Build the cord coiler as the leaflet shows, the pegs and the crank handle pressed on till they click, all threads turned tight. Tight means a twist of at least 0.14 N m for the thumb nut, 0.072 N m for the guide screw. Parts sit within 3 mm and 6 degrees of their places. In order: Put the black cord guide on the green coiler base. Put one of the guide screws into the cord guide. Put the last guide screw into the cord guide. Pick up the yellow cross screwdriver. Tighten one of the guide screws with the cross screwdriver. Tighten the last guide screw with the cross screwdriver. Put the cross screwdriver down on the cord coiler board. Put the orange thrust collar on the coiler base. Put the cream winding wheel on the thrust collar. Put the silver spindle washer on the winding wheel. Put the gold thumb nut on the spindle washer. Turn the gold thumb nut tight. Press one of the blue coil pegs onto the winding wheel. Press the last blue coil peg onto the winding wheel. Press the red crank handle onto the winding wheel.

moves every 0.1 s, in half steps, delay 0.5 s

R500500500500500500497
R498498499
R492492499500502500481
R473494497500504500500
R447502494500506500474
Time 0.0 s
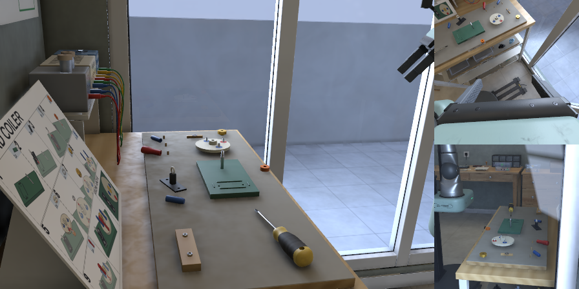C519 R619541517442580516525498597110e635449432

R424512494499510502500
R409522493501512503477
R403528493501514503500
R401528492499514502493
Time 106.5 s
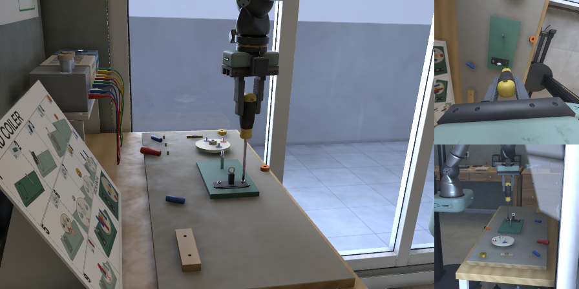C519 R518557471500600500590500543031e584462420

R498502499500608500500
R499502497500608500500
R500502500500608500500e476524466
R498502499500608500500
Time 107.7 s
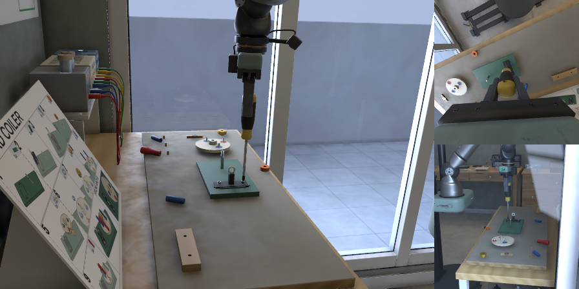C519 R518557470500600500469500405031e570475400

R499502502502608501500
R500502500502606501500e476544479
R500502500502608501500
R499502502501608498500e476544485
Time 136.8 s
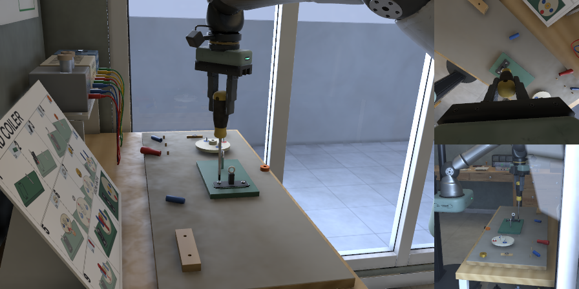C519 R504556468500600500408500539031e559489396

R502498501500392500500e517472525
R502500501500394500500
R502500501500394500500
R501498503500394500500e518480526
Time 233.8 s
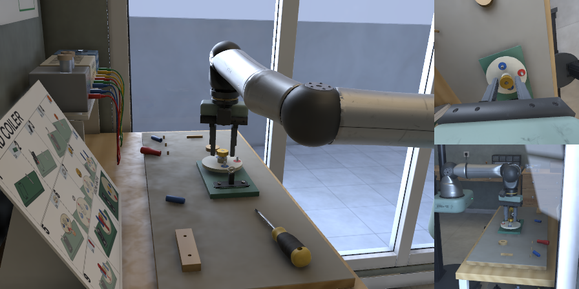C519 R506590494500600500599500516036e539541410

R500500500500398500500e500500500
R500500500500400500500
R500502500500400500500e499500502
R500500500500398500500
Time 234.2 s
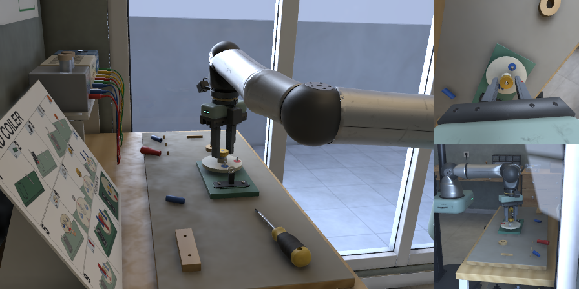C519 R506590494501600500559500581036e539540410

R500500500500398500500e500498500
R500500500500400500500
R500500500500400500500e499498502
R501500498500406500500
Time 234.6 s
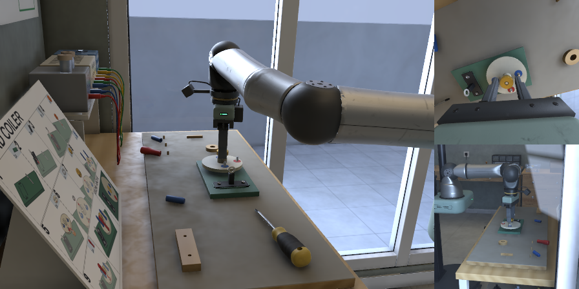C519 R506590494500600500484500599036e539540410

R500500500500442500500
hold
R500500500500498500500
hold
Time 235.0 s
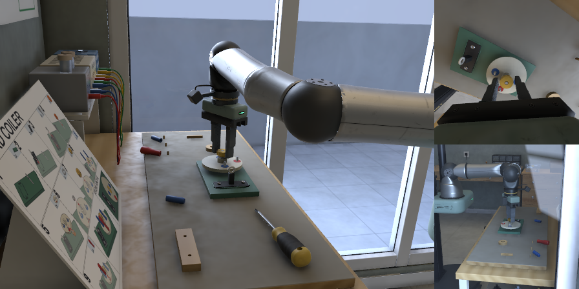C519 R506590494500600500419500559036e539539409

R500500500
R499500502500500500464
hold
R500500500
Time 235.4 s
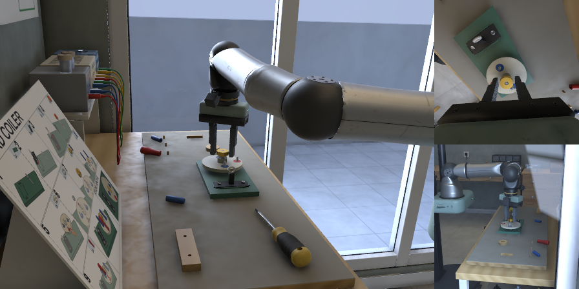C519 R506590494500600500404500527036e539538409

hold
R500500500500508500500e499506504
R500500500500546500500e499506504
R500500500500588500500
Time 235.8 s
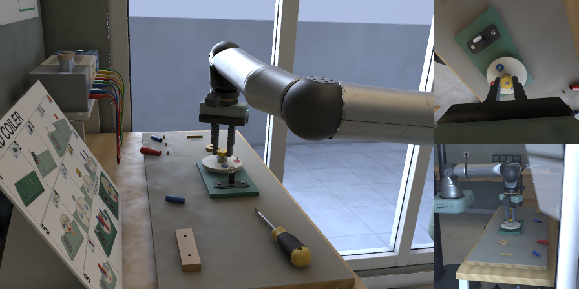C519 R506590494500600500404500526025e539538409

R500500500500604500500e499504502
R500500500500606500500
R500500500500608500500e499504504
R500500500500608500500
R500500500500608500500e499504502
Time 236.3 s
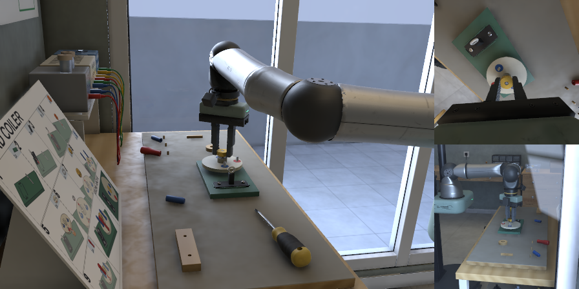C519 R506590494500600500413500550025e539539409

R500500500500606500500
R500500500500606500500e499504502
R500500500500608500500
R500500500500608500500e499502502
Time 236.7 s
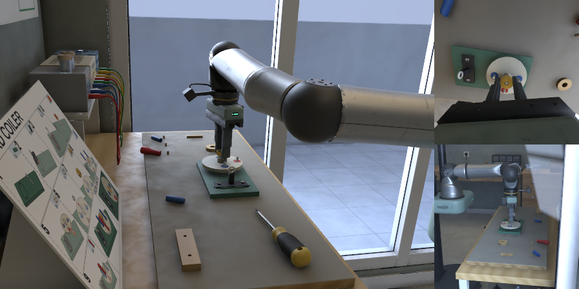C519 R506590494500600500478500598025e539540410

R500500500500606500500
R500500500500608500500e499502502
R500500500500608500500
R500500500500606500500e499504502
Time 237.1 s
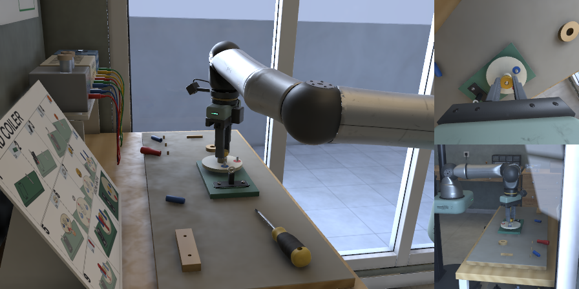C519 R506590494500600500557500582025e539540410

R500500500500608500500
R500500500500608500500e499502502
R500500500500608500500
R500500500500608500500e499502502
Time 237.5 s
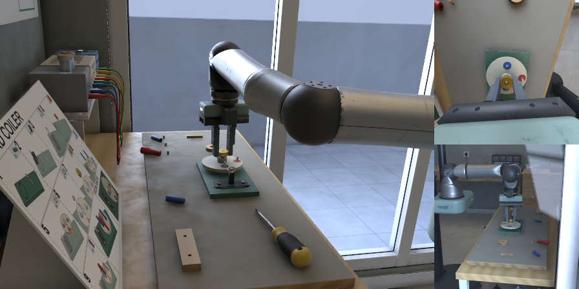C519 R506590494500600500599500513025e539541410

R500500500500606500500
R500500500500606500500e498506499
R500500500500608500500
R500500500500608500500e500502500
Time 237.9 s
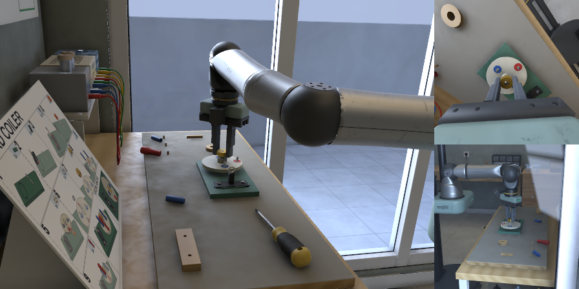C519 R506590494500600500576500435025e539541410

R500500500500608500500
R500500500500608500500e500502500
R500500500500600500500
R500500500500564500500
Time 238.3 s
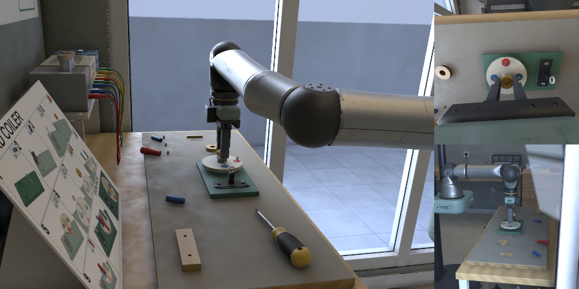C519 R506590494500600500504500400025e538541410

R500500500500524500500
hold
hold
R500500500500500500510
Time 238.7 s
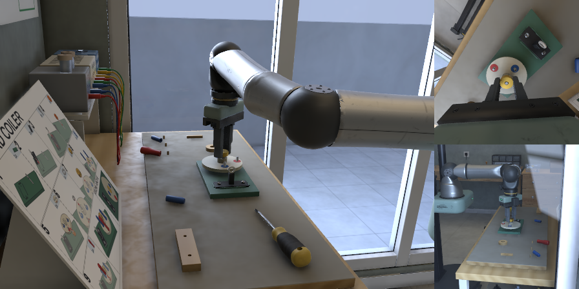C519 R506590494500600500430500429028e539542410

hold
hold
hold
hold
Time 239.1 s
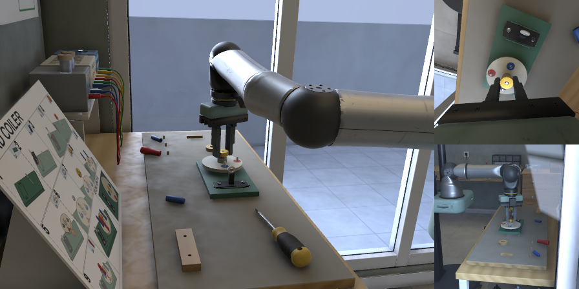C519 R506590494500600500418500443026e539541410

hold
R500500500500454500500e500506500
R500500500500408500500
R500500500500394500500e500500500
R500500500500394500500
R500500500500394500500e501502498
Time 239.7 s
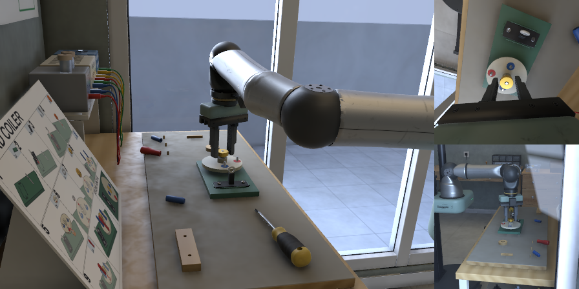C519 R506590494500600500418500443037e539542410

R500500500500394500500
R500500500500394500500e501502498
R500500500500394500500
R500500500500394500500
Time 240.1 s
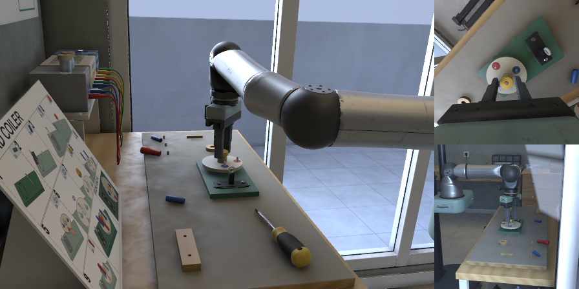C519 R506590494500600500479500402037e539542410

R500500500500392500500e501502498
R500500500500394500500
R500500500500394500500
R500500500500394500500e500500500
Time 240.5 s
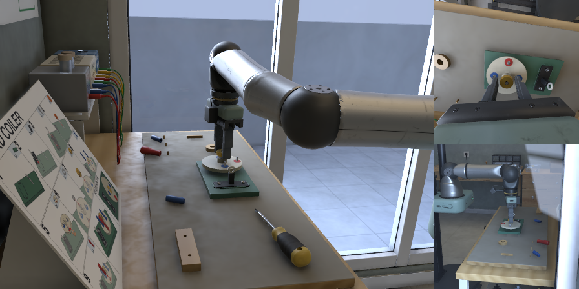C519 R506590494500600500558500418037e538542410

R500500500502394501500
R500500500500394500500e501502498
R500498500500392500500
R500500500500394500500e499498502
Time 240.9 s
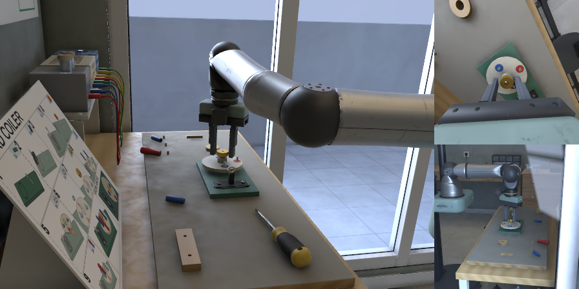C519 R506590494500600499599500487037e538541410

R500500500500402500500
R500500500500438500500
hold
hold
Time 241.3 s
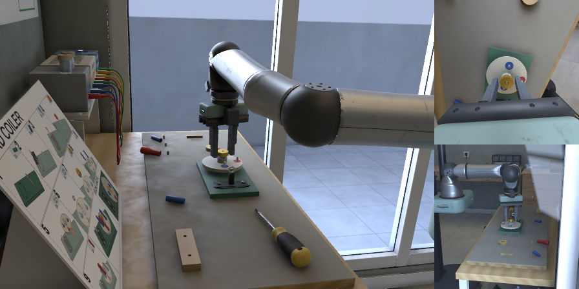C519 R506590494501600500576500565037e539541410

R500502500500500500463
hold
hold
hold
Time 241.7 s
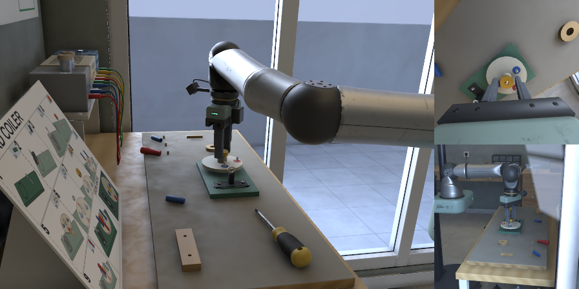C519 R506590494500600500538500593037e539540410

hold
hold
R500500500500532500500e499506502
R500500500500558500500
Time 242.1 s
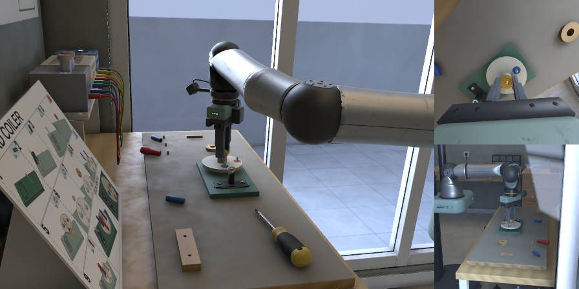C519 R506590494500600500538500593025e539540410

R500500500500544500500
hold
hold
R500500500500502500510
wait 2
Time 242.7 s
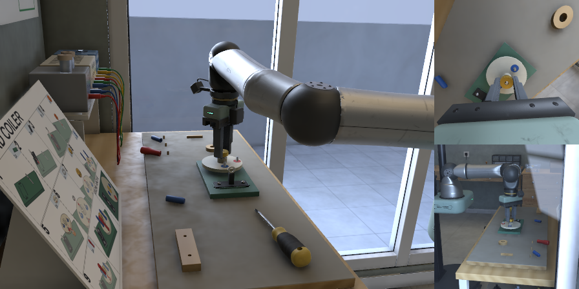C519 R506590494500600500561500579027e539540410

hold
hold
hold
R500492500
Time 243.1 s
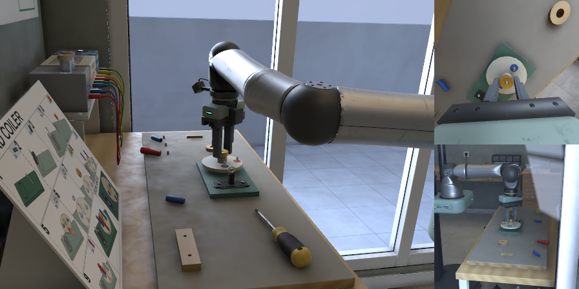C519 R506590494500600500562500579037e539540410

R501480498
R498470495501498503500
R491466488504496506497e502490484
R483476475507494511500
R476494460511490517500
R470506449514486520500
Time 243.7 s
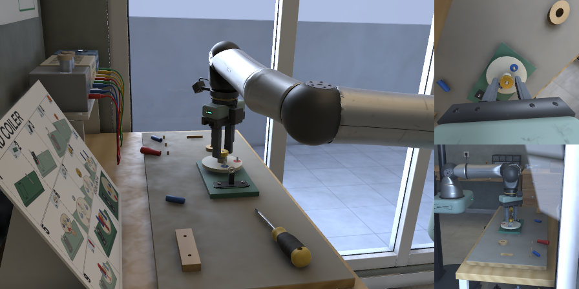C519 R506589494500600500562500578037e539539410

R465512443515486522497
R463516442517486525500e526524416
R463516442515484524500e528528421
R464514440514484526500e528530427
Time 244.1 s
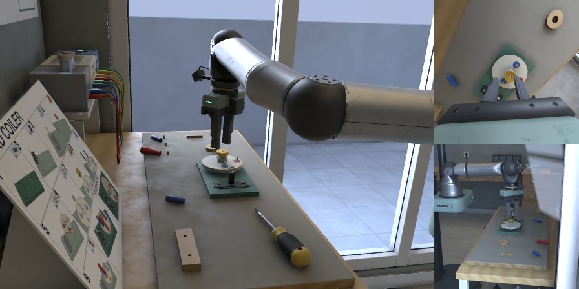C519 R504583490494600504559501581034e540538401

R464514440514486526500
R464516440512486526500
R464516440510484527500
R466514441510484527500e537534445
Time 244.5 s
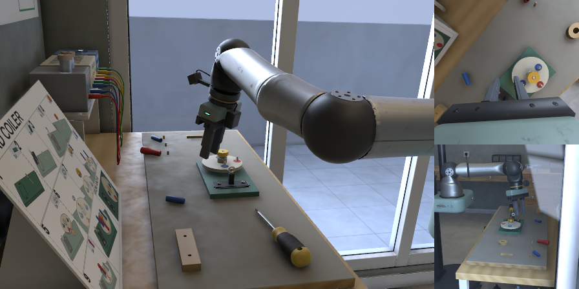C519 R496586477475596514549500587031e545542384

R470512447508488524500
R477508462507490517500
R487504476505494510500
R493504489
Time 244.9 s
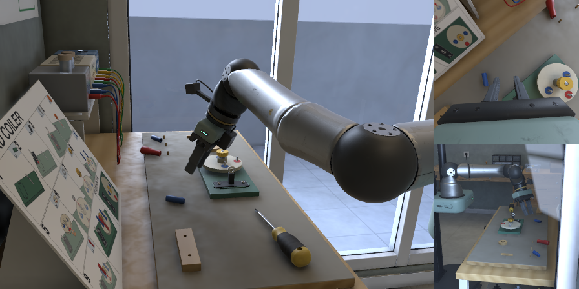C519 R487589464455587519539500592031e553548369

R497502497499498502500
R500500500
hold
hold
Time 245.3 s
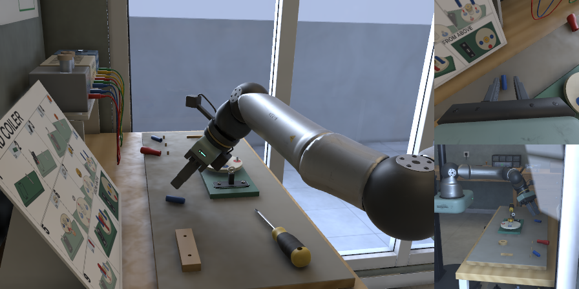C519 R482591453440578519530500595031e559554361

hold
R500506500
R498514499
R498522499
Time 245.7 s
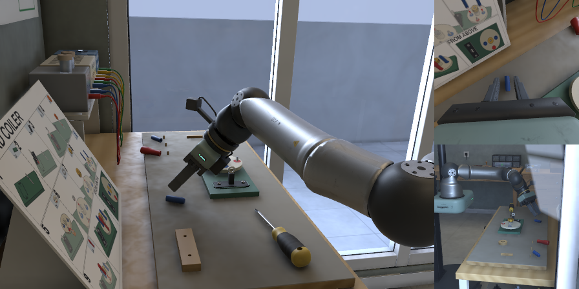C519 R481592453438577519529500596031e559554361

R499528502
R500530500e504526499
R500526500
R498516499
R500510500
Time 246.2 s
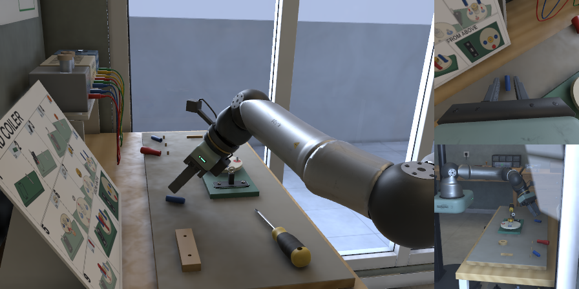C519 R481594452438577519529500596031e559555361

R500504500
hold
R500498500500500500469
hold
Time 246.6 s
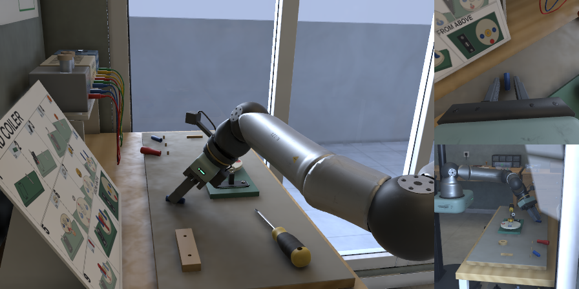C519 R481600452439577519529500596031e559559362

R500500500
hold
hold
hold
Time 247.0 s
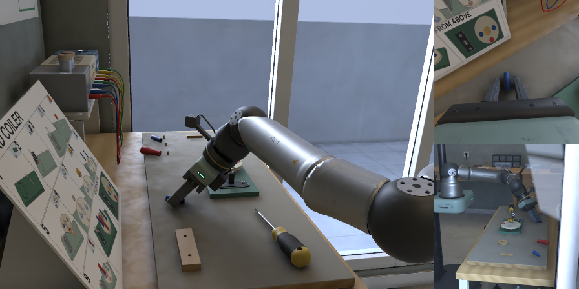C519 R481601452438577519529500596031e559559362

R502494501500502500500
R501488503497506501500
R502484505492512504500
R506484508487520506500
R507486509483524507500
R509492510480528508500
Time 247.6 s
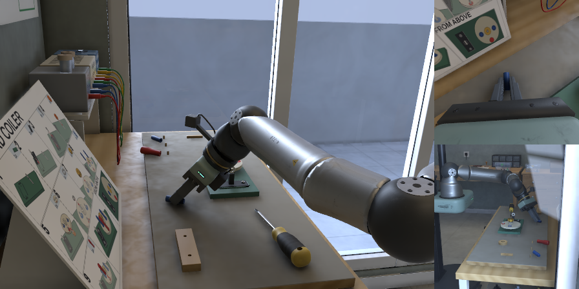C519 R481600453439577519530500595013e559559361

R510494512480530508500e497478501
R509494512480528508500
R507494511480528508500
R509494512480530510500
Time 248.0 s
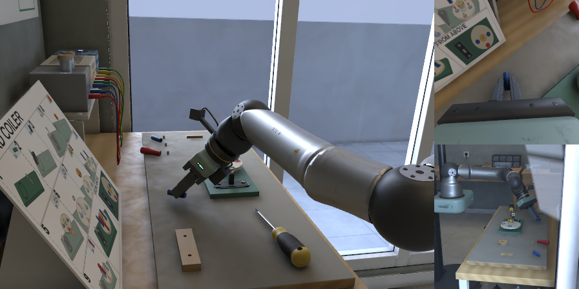C519 R482597454438576520542511590013e559553361

R509494510480530510500
R510492512480528508500e500474500
R510494512480528508500e500476500
R509492512480530510500e499474502
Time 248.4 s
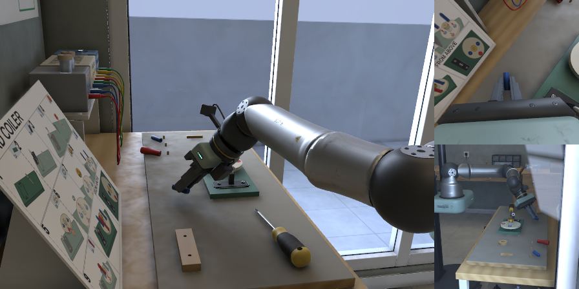C519 R484595457438575522560527575013e558548361

R509492512480528510500
R509496512481528510500
R509496512481528510500
R509492512479528512500
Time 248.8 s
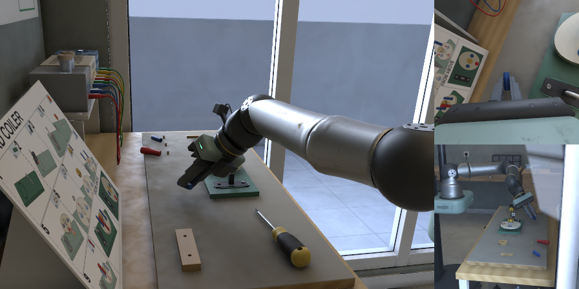C519 R486594459438575525572542554013e558541362

R509492512479528512500
R509494510480528510500e499476508
R509494510480528510500
R509494512479528512500
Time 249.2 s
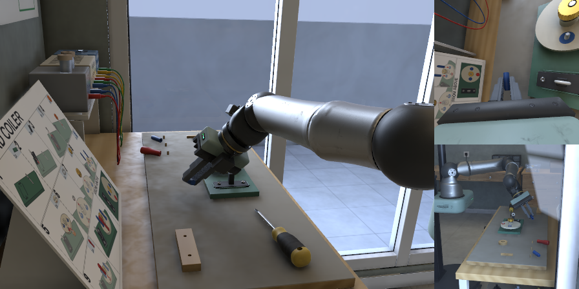C519 R488593462438573527578555530013e558535363

R509494512481528512500
R509494512481528512500
R509492512479528512500
R510494512479526512500e500472511
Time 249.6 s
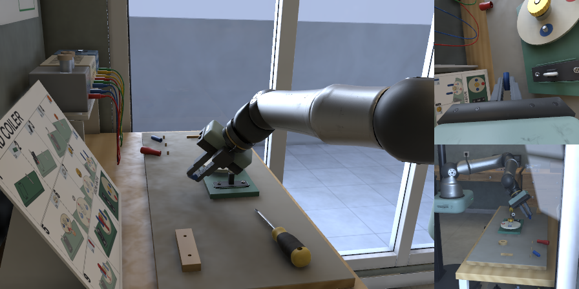C519 R490591464438573529576565503013e558528365

R510494512479526512500e500478511
R509494512479528512500
R509494512481528512500
R509494510481526512500
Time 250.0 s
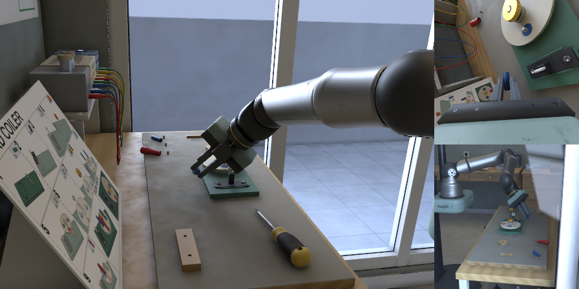C519 R492589467437571531567570476013e558521367

R509492512479526512500
R509494512478528513500
R509494512480528514500e503474514
R509494510480526514500e504476512
